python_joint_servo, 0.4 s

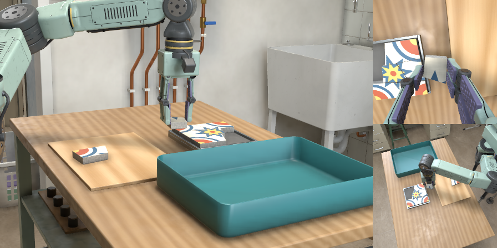R joints -64 114 78 98 64 98 63, 694 83 86, -1 0 -100, -98 20 1, 42. Torso joints 547. Base. Camera 89 -1000 409, 48 83 -27, 87 -50 3
arm.servo_j([-1.123, 1.987, 1.353, 1.716, 1.116, 1.713, 1.097])
arm.gripper.move(0.042)
torso.move(0.547)
base.move(0.000, 0.000, 0.000)

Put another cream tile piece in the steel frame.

arm.servo_j([-0.950, 2.015, 1.487, 1.454, 1.140, 1.695, 0.445])
arm.gripper.move(0.032)
